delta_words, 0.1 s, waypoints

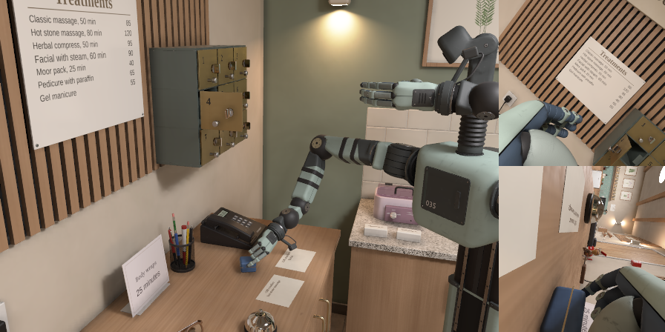R 1 698 1281, -76 65 -10, -7 -24 -97, 46, tips 13 0 105, 13 79 106, 5 37 60, -8 34 54. L 283 101 938, -36 -3 93, 93 -4 36, 81, tips 13 10 103, 18 -89 104, 3 -89 105, -11 -90 102. Camera 726, 0 28 96, 100 0 0

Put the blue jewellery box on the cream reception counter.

R right 0 tipaway 0 open 1t500499500i500502500m500500501r500500500 L right 0
